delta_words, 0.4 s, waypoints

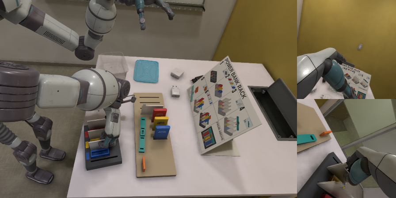R -128 781 436, -45 88 -18, 23 -8 -97, 3, tips 20 44 153, 35 67 155, 9 69 154. L 74 383 810, 52 53 -67, -85 22 -48, 119, tips 21 14 152, 30 -130 154, 6 -130 154. Base. Camera 876, 7 74 67, 100 -10 0

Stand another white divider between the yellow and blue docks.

R right 7 up 36 away 7 cw 5 open 18t502491500i499511499m500508500 L right 0 B500500500
